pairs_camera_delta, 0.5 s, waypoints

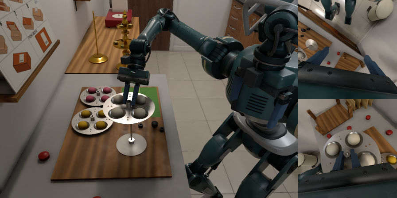R -72 10 835, -18 98 -10, -97 -16 18, 20. L 254 23 562, -3 81 58, 44 53 -72, 110. Base. Camera 729, 3 -81 -58

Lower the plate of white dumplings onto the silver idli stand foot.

R: position x=+3 y=+81 z=+60 rotation rx=+0.0 ry=+0.0 rz=-0.2 grip=-20 | L: position x=+0 y=+0 z=+0 | base forward=+0 left=+0 turn_left=+0.0
